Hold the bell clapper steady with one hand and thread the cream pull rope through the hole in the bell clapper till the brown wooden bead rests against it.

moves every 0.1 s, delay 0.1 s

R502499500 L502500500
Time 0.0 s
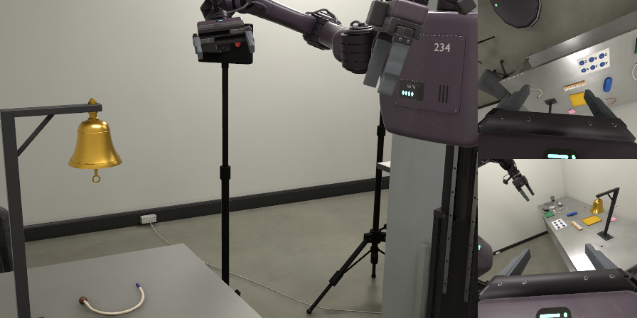C513 R492525625516539409401512488110e557516717 L554529495473596497500497400110e648470507

B502499500
L502499500 B509498501
B518496502
B527495502
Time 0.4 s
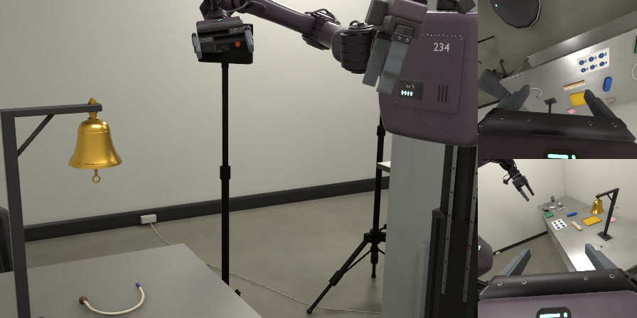C513 R490524624516539409401512488110e553516715 L552528493473596497500497400110e644470505

B534493503
B540491504
B545490504
B549490504
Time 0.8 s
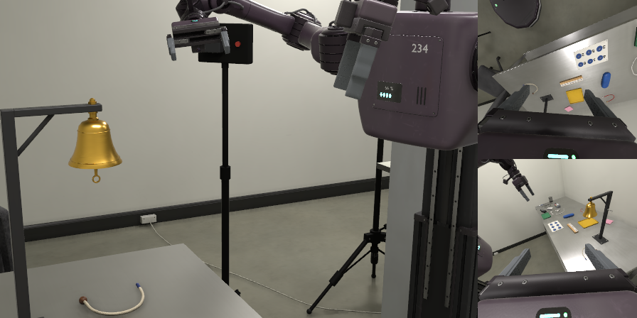C513 R473525612517539409402512487110e537516705 L537529483473596497501497400110e630470497

B550490505
B550490505
B549490504
B546490504
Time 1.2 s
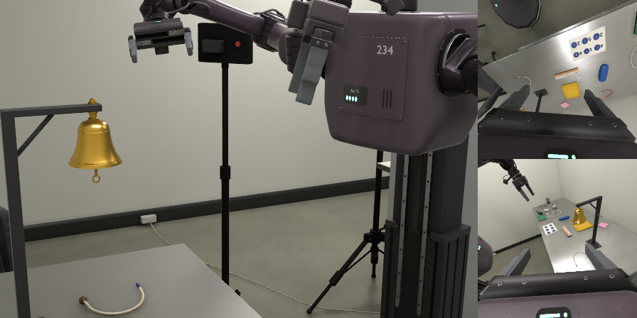C513 R453525599518539410402512486110e516516693 L519529470473596497503497400110e612470485

B541491504
B535493503
B528494503
B520496502
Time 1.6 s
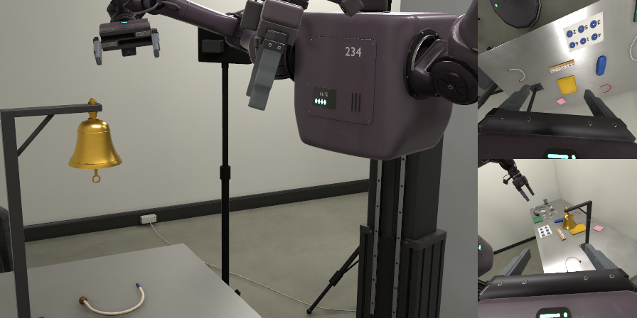C513 R439525589519539410402513485110e502517684 L506529461474596496504497400110e600470477

B511498501
hold
hold
hold
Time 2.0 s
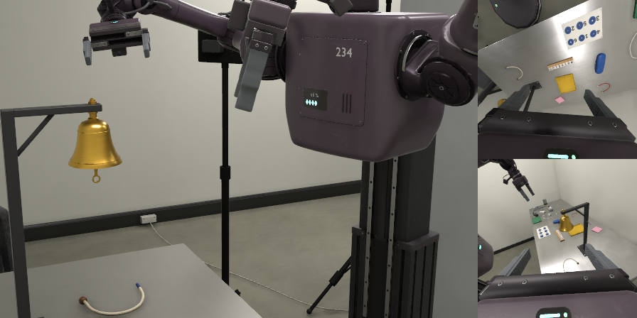C513 R437525588519539410402512484110e499517682 L504528460473596496504497400110e598470476

hold
hold
hold
hold
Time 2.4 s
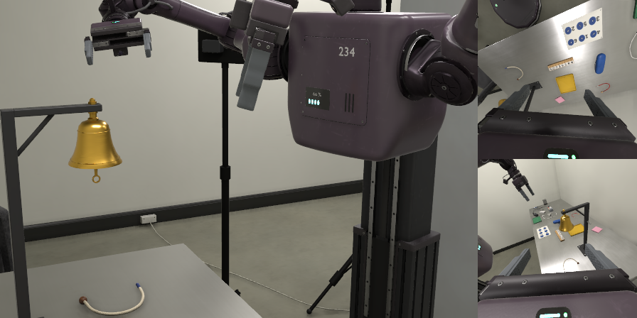C513 R437525588519539410402513484110e498516682 L504529460473596496504497400110e597470476

hold
hold
hold
R502507496501505495460 L499503504504497501460
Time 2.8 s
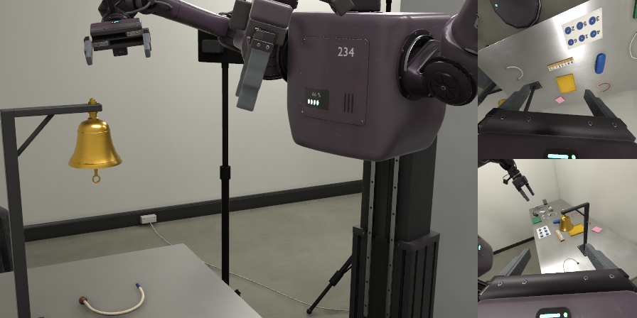C513 R437525588519539410402512484110e499516682 L504528460473596496504497400110e597470476

R502516491502511490460 L495507508509494502460
R503524487503516486460 L493511511513492503460
R504529486504520482500 L492513514516490504500
R505532485504522480500 L490514517518488505460
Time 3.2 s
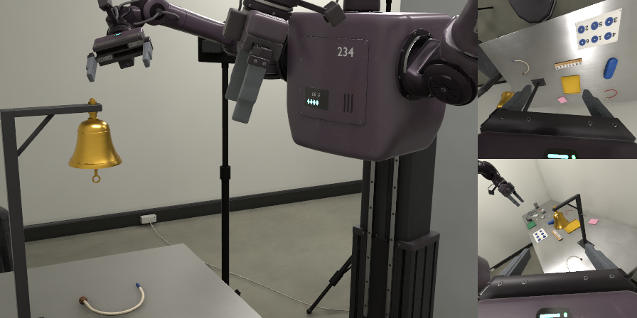C513 R438535583507541409406533508095e503523684 L500533465469594510515516402089e598476471

R505533485504523480460 L489514518519487505460
R504534486504523480460 L489514518520487505466
R504534486505523480465e503507500 L488514518520487506500
R504534485505523479500e496506499 L487514517520487506500
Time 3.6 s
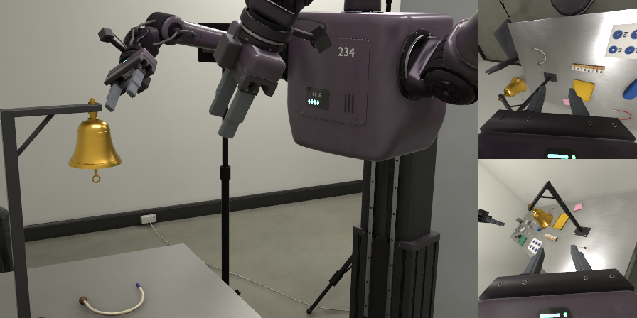C513 R439550576489548413429557541038e508528684 L494539473457585529532545416040e601488463

R505534485504522479500 L487513517520487505500
R506535486504522480500 L487513517520487505500
R506535487505523480500 L488513517520487506500
R506535487505523479500 L488512517520487506500
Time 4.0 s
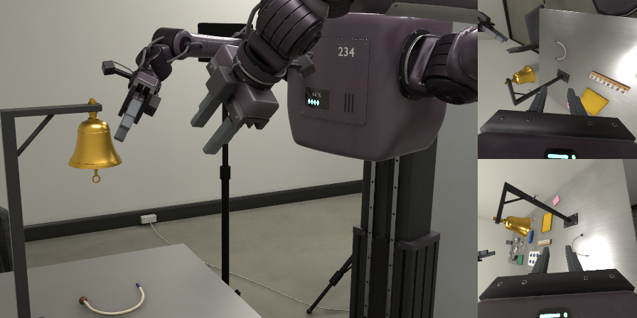C513 R441566570478560423468570564032e503527683 L488546480443570543541569441040e605502457

R506535487504523479500 L488512516520487505500
R506535487504523480500e462498489 L487513516520487505500
R506535487505523480500 L487513516520487506500
R507535487505523479500 L487512515519487506500
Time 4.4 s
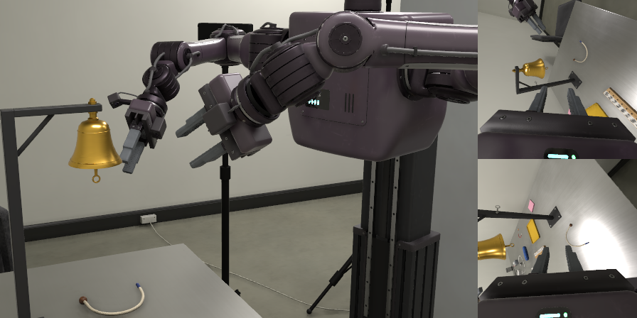C513 R443582564474573437514568572032e487525678 L481551487429551549544586474040e609514455

R508535487504523479500 L487512514519487506500e503522498
R508534487504523479500 L488512515520487506500e501521499
R508534487504523479500 L488513515520487505500e496522498
R509535487505523479500 L488513514520487505500e493523499
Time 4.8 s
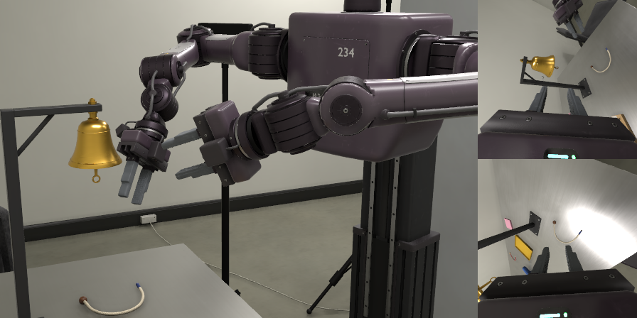C513 R447598558480585451558551563032e467525665 L475557493416530545538592509040e609523455

R509534487505523480500 L488512513519487505500
R509534487504523479500 L489514513519487505500
R509533486504522479500 L489512513519487506500
R510531487504521481500 L490511512517488505500
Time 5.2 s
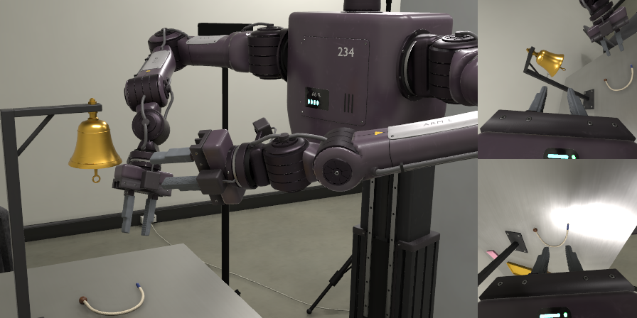C513 R450613552493592463588523541032e454527649 L469563498406511533525587542040e605534455

R509527488504519483500 L492510510515490504500
R507521491503516486500 L495507507512492503500
R505515493502511490500 L497505505508494502500
R504508497501506495500 L499502503504497502500
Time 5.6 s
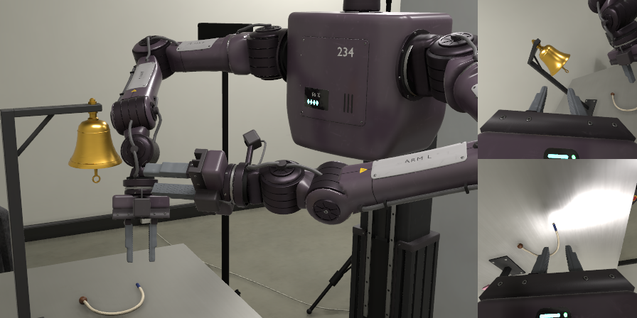C513 R453624547505595468598501519032e449530639 L466567501403501522515579560040e600543456

hold
R501499500 L501499501
hold
hold
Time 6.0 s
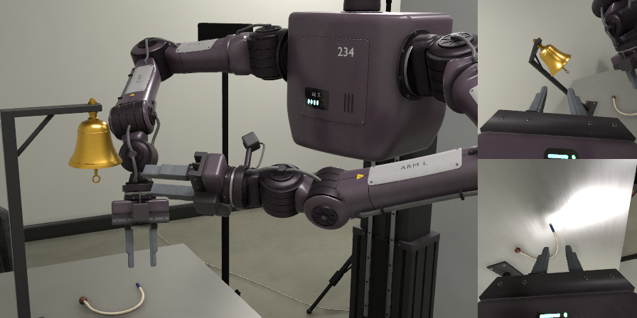C513 R453624547505595468599500517032e449531638 L465567501402500522513578561040e599544456

hold
L502499500
R502498501
hold
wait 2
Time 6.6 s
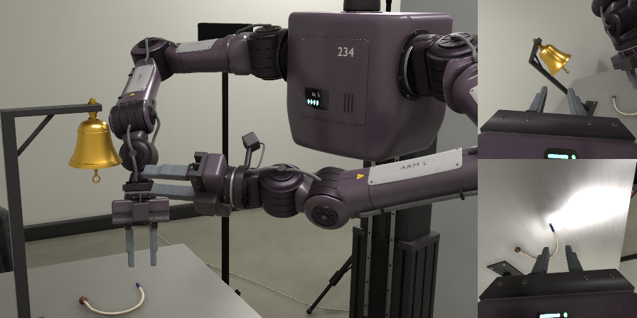C513 R453624547505595468599500517032e449530639 L466567501402500522513578561040e599544456

R501508494500501500500
R502518488499503499500e494507482
R503523485499503499500e493509477
R502523485500502500500e493509478
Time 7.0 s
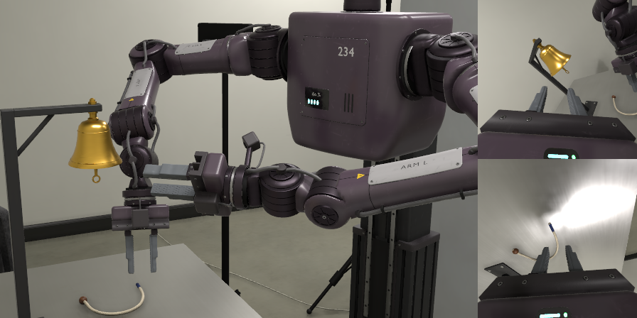C513 R454629544505594468599499514032e447533633 L465567501402500522513578561040e599544456

R502519491
R502512496500501501500
R502506500
hold
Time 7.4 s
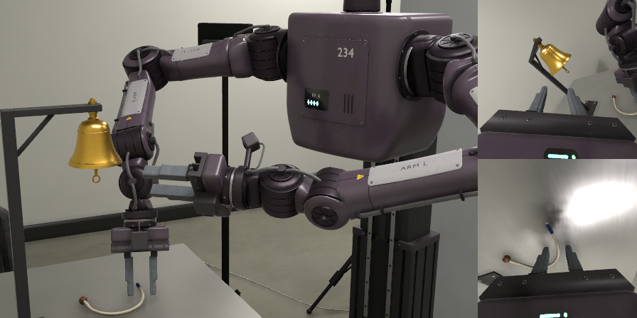C513 R454637540504595468599500513032e446536628 L465567501402500522513578561040e600544456

hold
hold
R501499500500500500468
hold
hold
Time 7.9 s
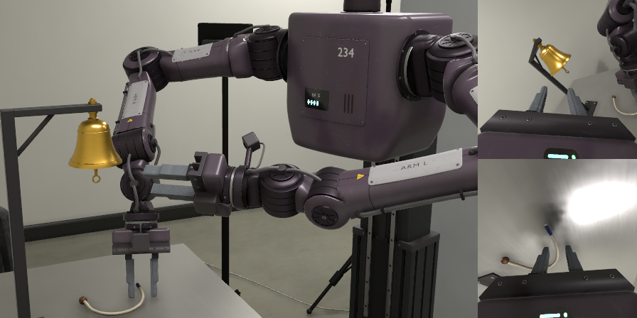C513 R454637540504595468599500513032e446536628 L465567501402500522513578561040e600544456

hold
hold
hold
hold
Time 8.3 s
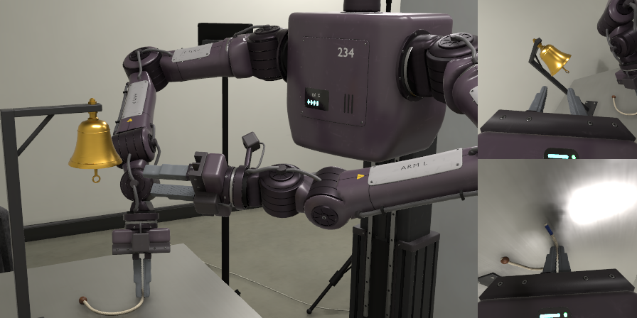C513 R454637540504595468599500513004e446536628 L465567501402500522513578561040e600544456

hold
hold
hold
R501493500498497502500 L502499501
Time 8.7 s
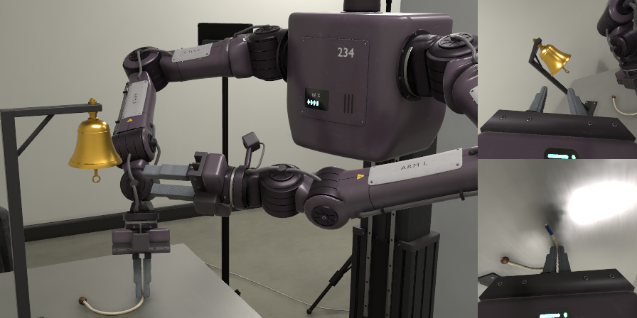C513 R454637540504595468599500513004e446536628 L465567501402500522513578561040e600544456

R501486499496493506500
R501485498493487510500
R501487498491482514500
R501487497489480517500
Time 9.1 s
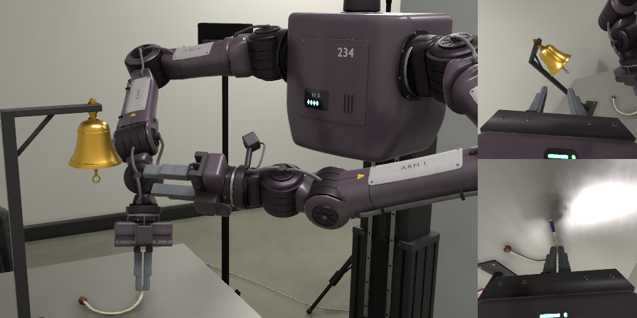C513 R454632539500592461596512527004e448534635 L466567501402500522513578561040e600544456

R502485495488480518500
R502483494488481519500
R502482493488481520500
R502481492488482521500
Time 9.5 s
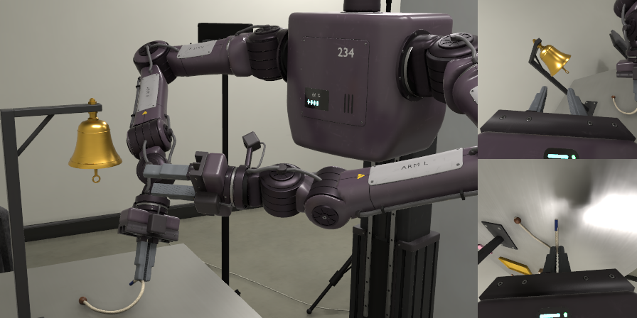C513 R455626537490582443577543548004e452533644 L466567501402500522513578561040e600544456

R502481491487483521500
R501480489487483522500
R501480489487484522500
R502480488487485523500e500501500 L501499500
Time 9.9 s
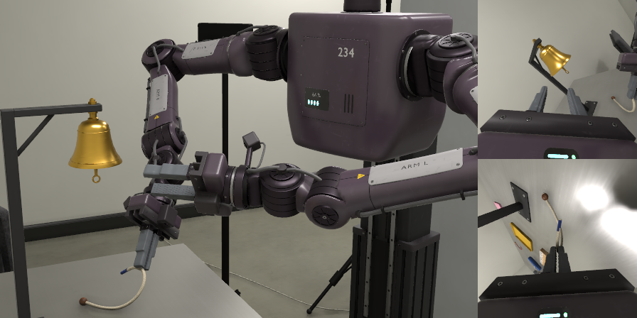C513 R455617532484564425544572553004e455533650 L466567501402500522513578561040e600544456

R502479486487485524500
R501478485487486524500
R501479486487487524500 L501499501501500500500
R500479486487489525500 L500499504506498500500
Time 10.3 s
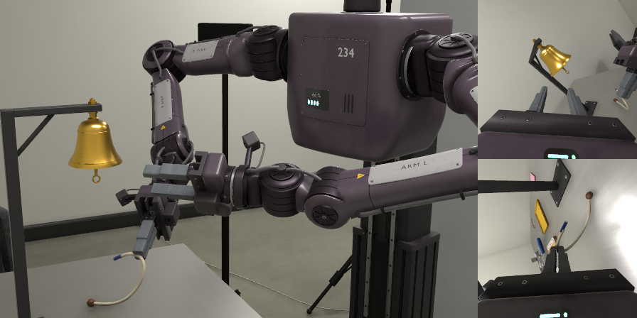C513 R455608526484542411505591542004e454535648 L466567501402500522513578561040e599545456

R500479485488489525500 L498499509512495500500
R500479484488490526500 L496499514518492500500e483518507
R499479483487490526500 L494499516523489500500
R498480483487491526500 L493499517525488500500
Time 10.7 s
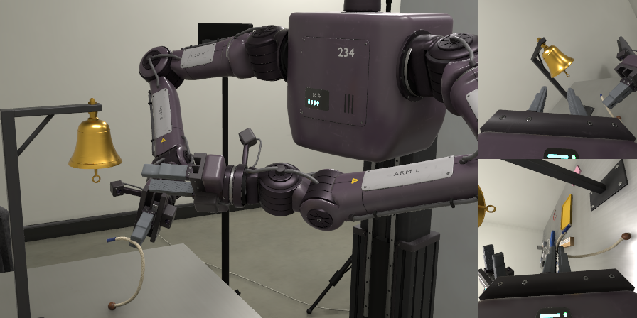C513 R455599519488518402464591521004e452539642 L464566506401496512507564577040e594552459

R498479483488492526500 L493499517525489500500
R498480484488493526500 L493499517525489500500
R497481484488494527500e492507476 L493500516525489500500
R495481483488495527500e493508475 L490500515523489500500
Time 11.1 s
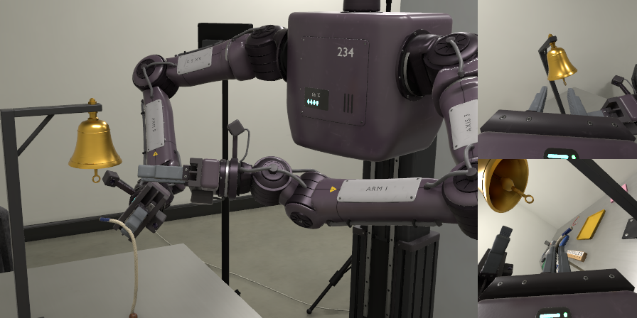C513 R454591512498495400430571498004e449543634 L459566513400494493492529595040e583566468

R494482483489496527500e494507476 L486500512521490500500
R493484484489497527500 L479500507516493500500
R492484485489497527500 L473498501510496500500e475504515
R491487486490498526500 L473497497504498500500
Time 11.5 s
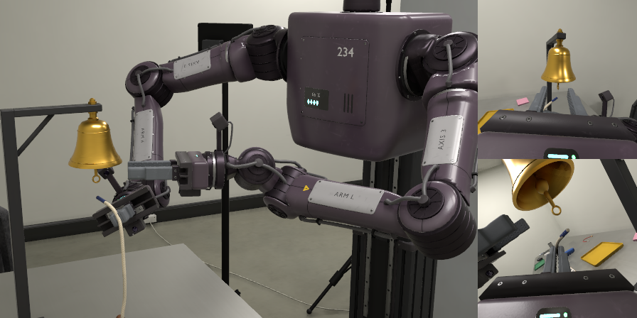C513 R450584505510478403408535483004e448546624 L451567517402498479479502598040e571574478

R490488487490499524500 L476497496501499500500
R491491490493499518500 L482498496
R492493493496499511500 L487498497
R496495496498500505500 L494498499
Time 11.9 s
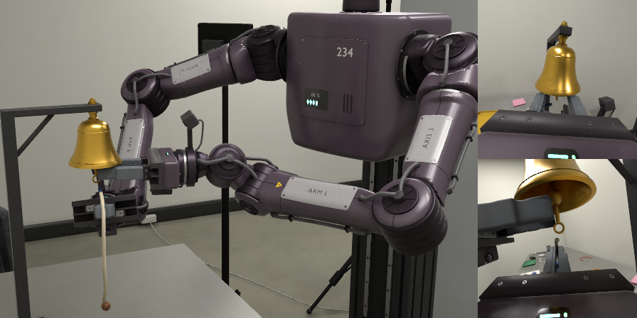C513 R446579499520470407403503478004e447548616 L440566515403498478478499597040e566573480

R500498499
hold
hold
hold
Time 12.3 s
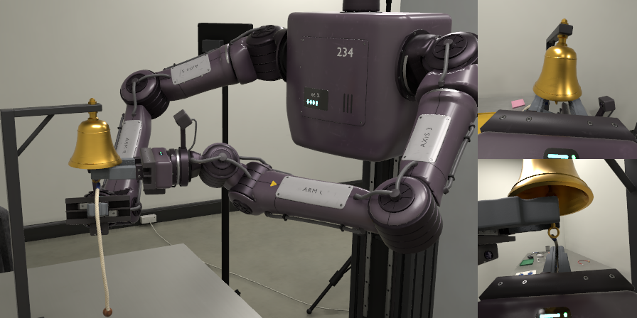C513 R445579499521469407402500478004e447548616 L439566515402498478478500598040e565573480

hold
hold
R503499500
hold
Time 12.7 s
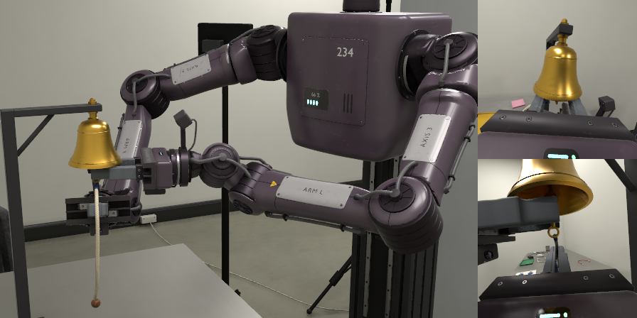C513 R445579499521469407402500478004e447548616 L439566515402498478478500598040e565573480

R502499500
hold
hold
hold
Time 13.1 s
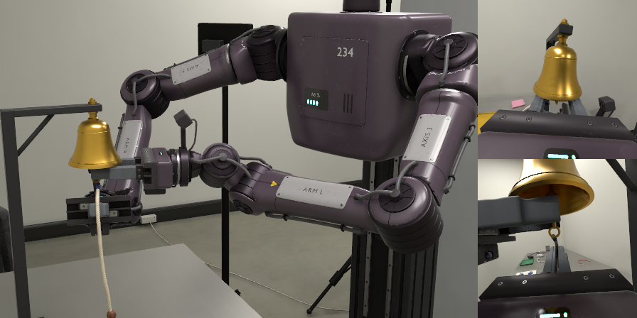C513 R445579499521469407402500478004e447548616 L439566515402498478478500598040e565573480

hold
hold
hold
hold
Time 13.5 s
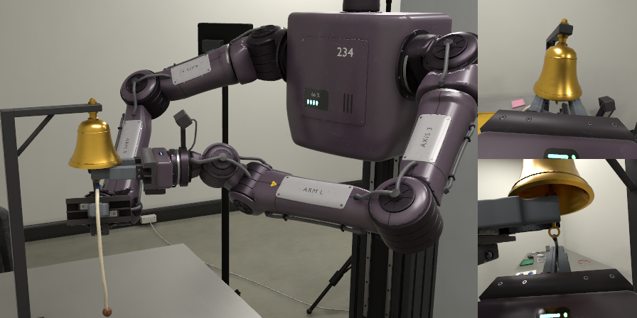C513 R445579499521469407402500478004e447548616 L439566515402498478478500598040e565573480

hold
hold
hold
hold
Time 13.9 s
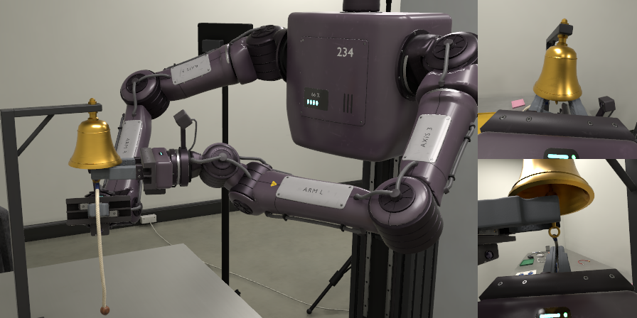C513 R445579499521469407402500478004e447548616 L439566515402498478478500598040e565573480

hold
hold
hold
R501498502 L501498500500500500460
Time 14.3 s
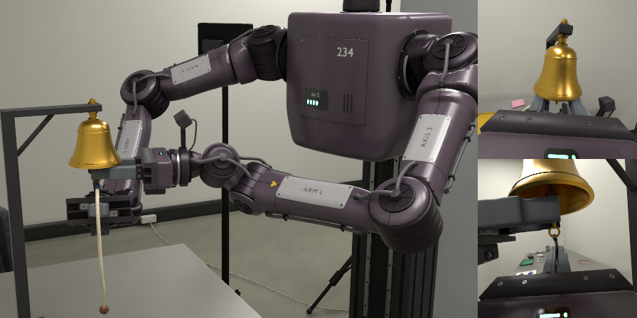C513 R445579499521469407402500478004e447548616 L439566515402498478478500598040e565573480

R500498504 L500498500
R500498504
hold
hold
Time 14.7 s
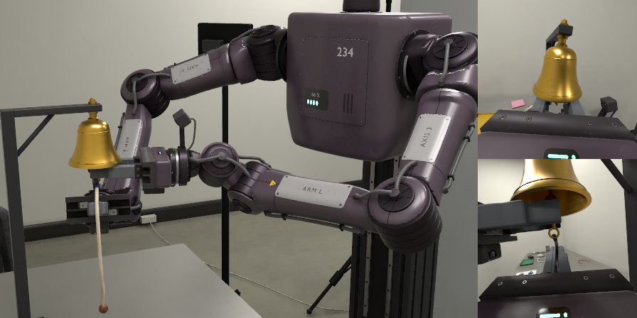C513 R444579500521469407402500478004e447548617 L438566515402498478478500598020e565573480

hold
hold
hold
L502499500
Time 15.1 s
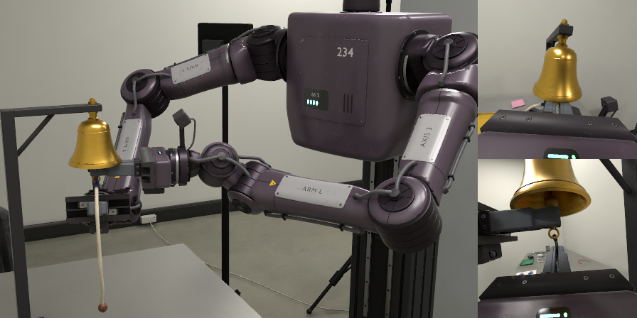C513 R444578500521469407402500478004e447548617 L438566515402498478478500598005e565573480

hold
hold
L503499500
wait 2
R502498502
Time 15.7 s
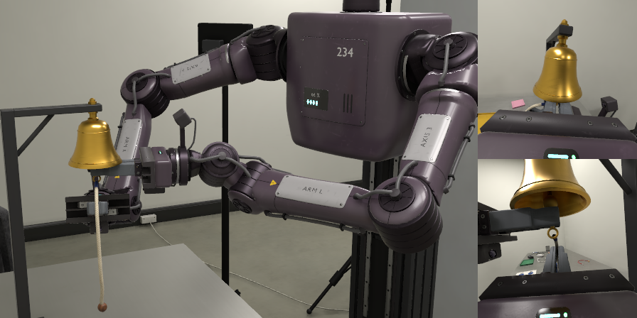C513 R444578500521469407402500478004e447548617 L439566515402499478478500598005e565573480

R501497504
R501497505
R501497506
R500497507
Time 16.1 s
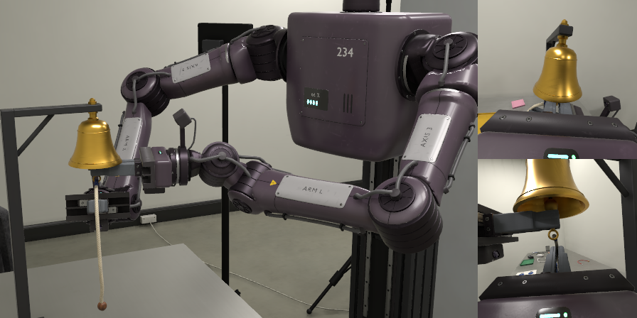C513 R444578502521469407402500478004e447547619 L439566515402498478478500598005e565573480

R499497509
R499498511502500501500
R499499511504500501500
R500501510508499502500
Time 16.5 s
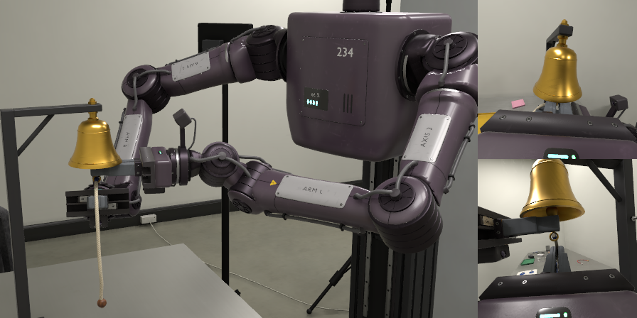C513 R443577506521471407402500478004e447544624 L439566515402498478478500598005e565573480

R501504509512499502500
R502505507512500503500
R502504505509500502500
R501502503505500501500
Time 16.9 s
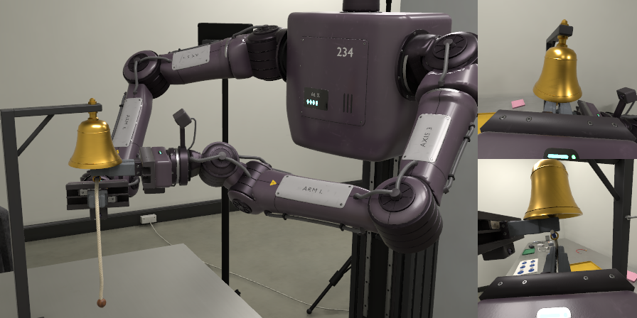C513 R442579509522487403402500478004e447536630 L439566515402499478478500598005e565573480

hold
hold
R502498500
hold
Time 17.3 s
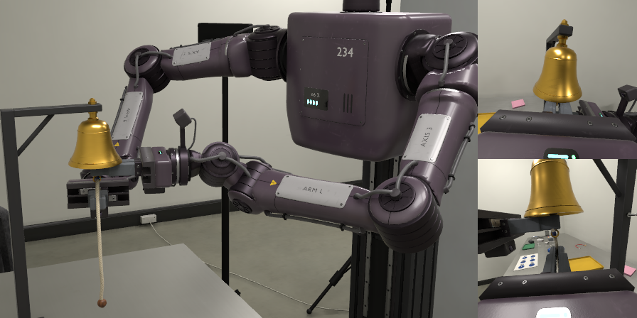C513 R442580510522490403403500478004e447535631 L439566515402498478478500598005e565573480

hold
hold
hold
hold
